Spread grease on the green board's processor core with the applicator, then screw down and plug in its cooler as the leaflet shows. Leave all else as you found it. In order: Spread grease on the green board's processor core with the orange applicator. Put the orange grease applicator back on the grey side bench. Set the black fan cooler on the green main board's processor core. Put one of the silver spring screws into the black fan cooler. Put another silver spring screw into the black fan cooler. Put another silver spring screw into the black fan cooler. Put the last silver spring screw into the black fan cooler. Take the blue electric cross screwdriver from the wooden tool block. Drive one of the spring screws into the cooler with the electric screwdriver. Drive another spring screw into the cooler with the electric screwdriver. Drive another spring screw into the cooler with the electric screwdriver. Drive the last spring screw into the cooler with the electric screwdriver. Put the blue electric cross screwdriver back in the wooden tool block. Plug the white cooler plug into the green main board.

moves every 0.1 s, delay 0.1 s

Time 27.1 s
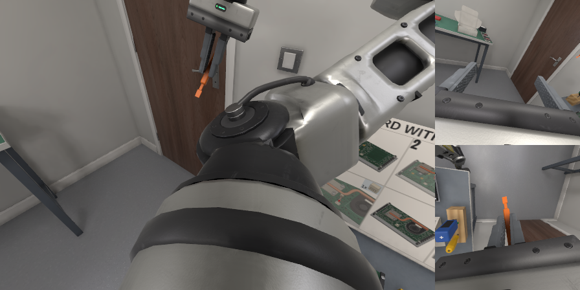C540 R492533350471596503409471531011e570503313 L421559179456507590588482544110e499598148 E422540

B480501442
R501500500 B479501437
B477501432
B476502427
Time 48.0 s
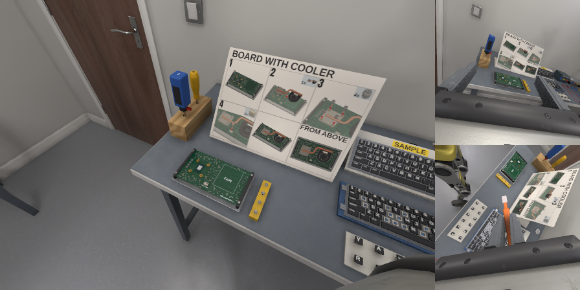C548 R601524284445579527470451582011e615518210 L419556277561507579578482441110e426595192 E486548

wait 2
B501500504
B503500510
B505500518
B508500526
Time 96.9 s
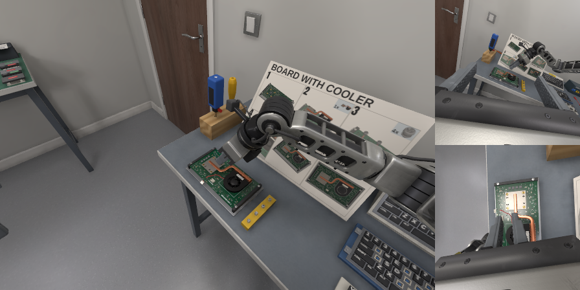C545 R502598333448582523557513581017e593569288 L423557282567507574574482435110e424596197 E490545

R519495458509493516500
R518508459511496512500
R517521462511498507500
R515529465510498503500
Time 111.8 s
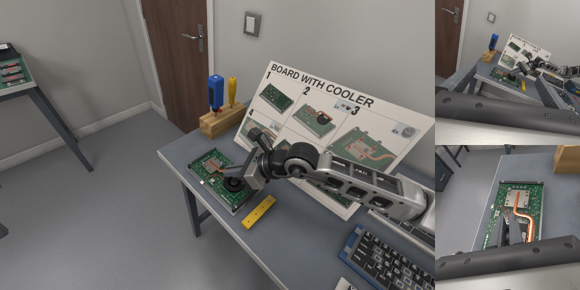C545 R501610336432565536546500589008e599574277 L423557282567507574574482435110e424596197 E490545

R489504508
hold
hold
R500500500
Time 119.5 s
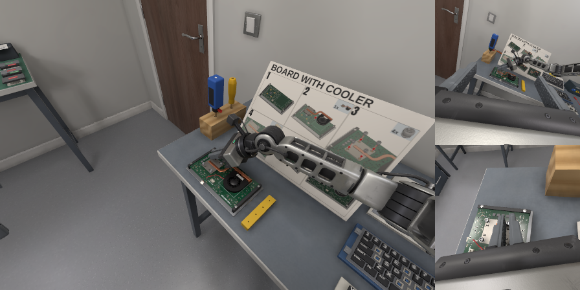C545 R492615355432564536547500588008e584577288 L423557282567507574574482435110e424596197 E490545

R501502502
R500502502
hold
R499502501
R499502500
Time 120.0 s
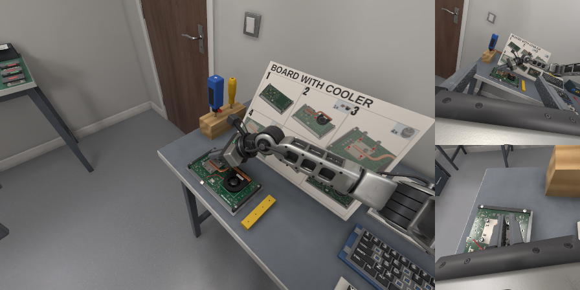C545 R492615355432564535547501588008e584577289 L423557282567507574574482435110e424596197 E490545

hold
R500502499
hold
R501502499
R501502500
hold
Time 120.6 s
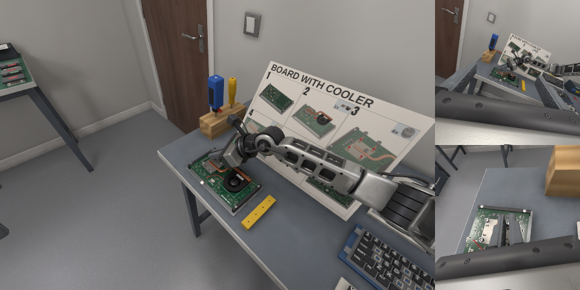C545 R492615355432564536547500588008e584577288 L423557282567507574574482435110e424596197 E490545

hold
R500502500
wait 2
R502502500
hold
R502502502
R501502503
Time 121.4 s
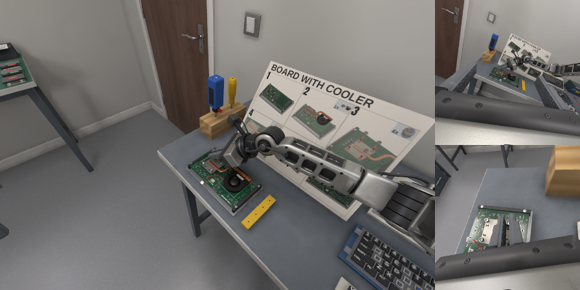C545 R493615355432564536547500588008e584577288 L423557282567507574574482435110e424596197 E490545

R500502503
R499502502
R498502501
R498502500
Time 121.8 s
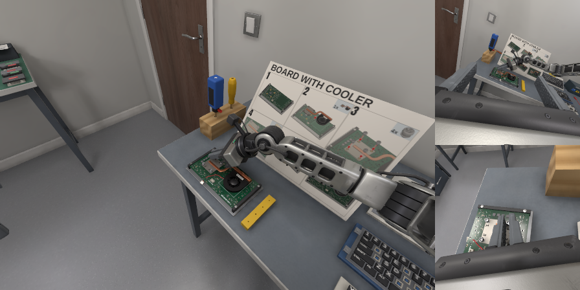C545 R492615356432565535547501588008e584577289 L423557282567507574574482435110e424596197 E490545

R498502499
R499502498
R500502498
R501502498
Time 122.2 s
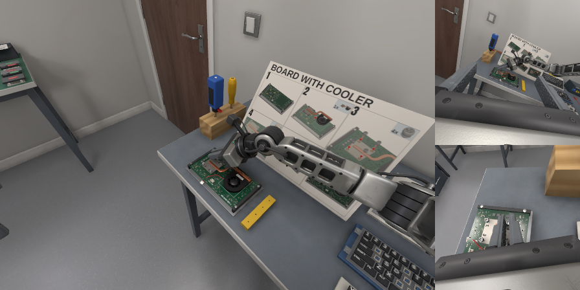C545 R492615355432564536547500588008e584577288 L423557282567507574574482435110e424596197 E490545

R502502499
R502502500
R501502500
R500502500
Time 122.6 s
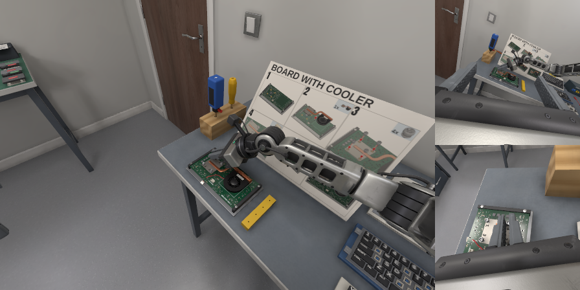C545 R492615355432564536547500588008e584577288 L423557282567507574574482435110e424596197 E490545

hold
hold
R500502500500500500510
R500502500500500500509
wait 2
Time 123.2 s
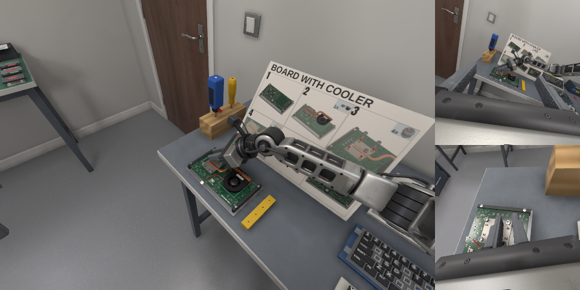C545 R492616355432564536547500588017e584577288 L423557282567507574574482435110e424596197 E490545

R500495501
R500485500
R501473501500496496540
R501465501501489490540
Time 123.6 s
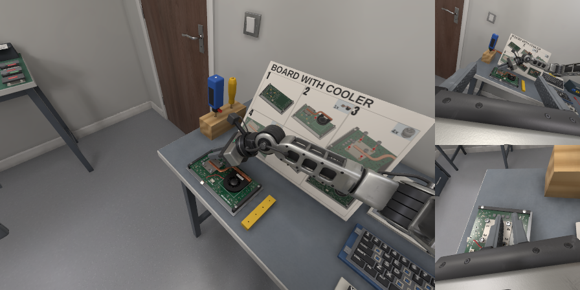C545 R493612355432565535546500589017e585575290 L423557282567507574574482435110e424596197 E490545

R503460501501483486540
R504459501501480483513
R505458502501479482500
R505458502501479482500
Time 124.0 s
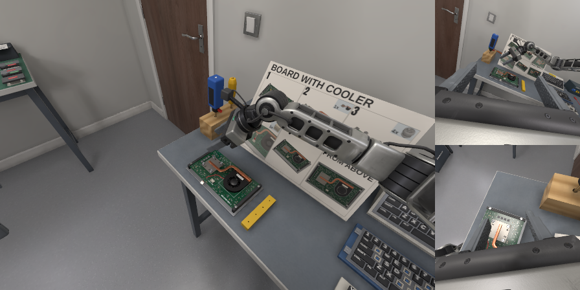C545 R494595356441578521522491597066e581562301 L423557282567507574574482435110e424596197 E490545

R505459502502479482500
R505462501502480483500
R505468501501483486500
R504477501500488489500
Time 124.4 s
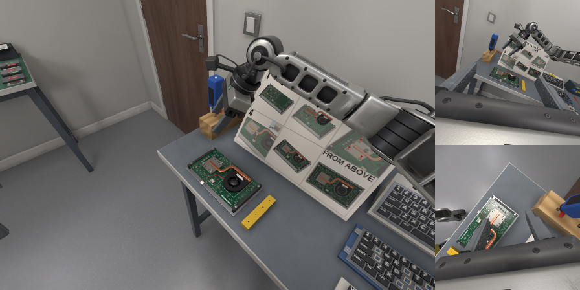C545 R496578357458590508490487599066e573548311 L423557282567507574574482435110e424596197 E490545

R502486501500493493500
hold
hold
hold
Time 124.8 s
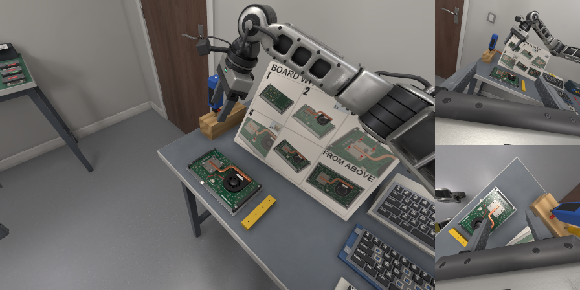C545 R497573357465594504480488597066e570544312 L423557282567507574574482435110e424596197 E490545

R500500501
hold
B500500506
B500500517
B500500530
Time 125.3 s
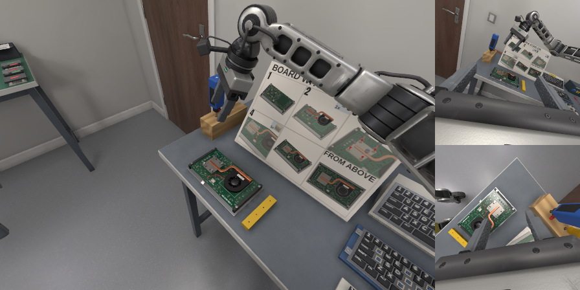C545 R497573357465593504480488597066e570544312 L423557282567507574574482435110e424596197 E490545

L499500499 B500500542
R499500499 B500500553
B500500562
R499500500 B500500569
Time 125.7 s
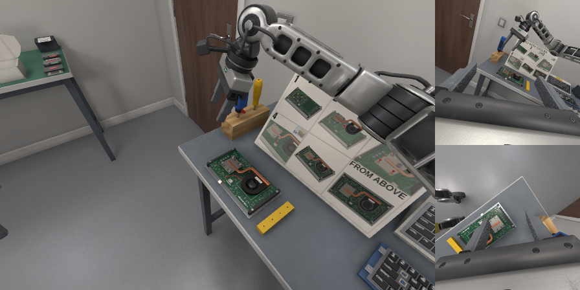C545 R497573357465593504480488597066e570544312 L423557281567507574574482435110e424596197 E490545

R499500500 B500500574
R499500500 B500500577
B500500579
B500500578
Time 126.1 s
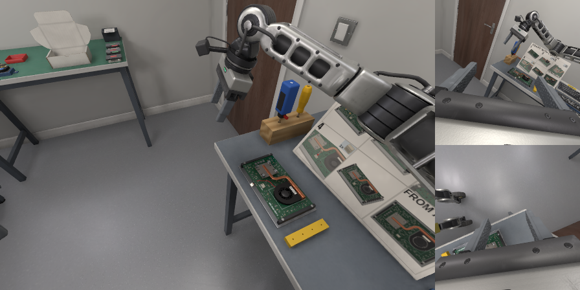C545 R496573357465594504480488597066e570544312 L423557281567507574574482435110e424596197 E490545

B500500575
L500500500 B500500570
B500500563
B500500555
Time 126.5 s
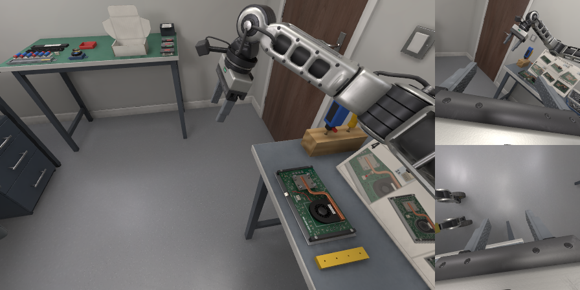C545 R496573357465594504480488597066e570544312 L423557281567507574574482435110e424596197 E490545

B500500545
R501500500 B500500533
B500500521
R502500500 L501500501
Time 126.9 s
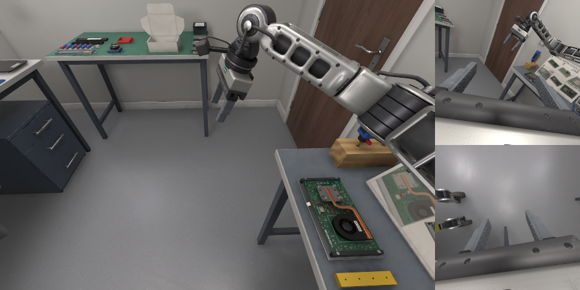C545 R497573357465594504480488597066e570544312 L423557281567507574574482435110e424596197 E490545

B502500494
B504500480
B507500467
R501500501 L501500501 B510500456
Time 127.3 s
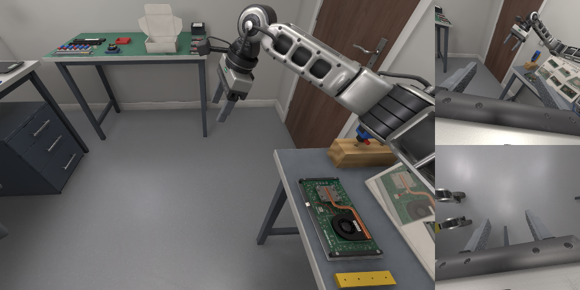C545 R497573357465594505480488597066e570544312 L423557282567507574574482435110e424596197 E490545

R502500501 L501500501 B513499445
B515499436
B516499429
B517499425
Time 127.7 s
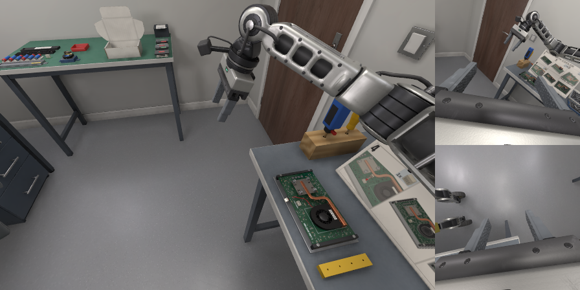C545 R497573357465593504480488597066e570544312 L423557282567507574574482435110e424596197 E490545

R500500499 L500500500 B518499423
B517499423
B516499426
B515499433
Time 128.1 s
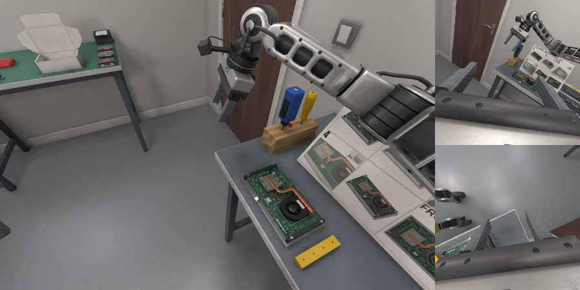C545 R497573357465593504480488597066e571544312 L423557282567507574574482435110e424596197 E490545

B514499441
B512499451
B509499462
R499500500 B505500475
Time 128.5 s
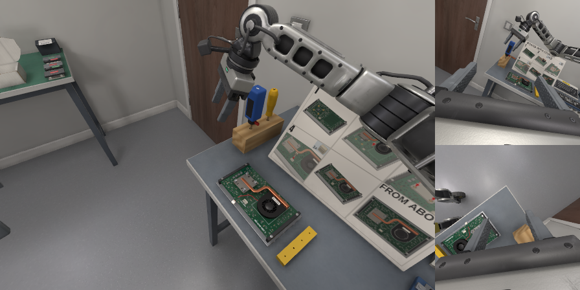C545 R497573357465593504480488597066e570544312 L423557282567507574574482435110e424596197 E490545

L499500499 B502500488
R498499499 L498500498
hold
R500500500
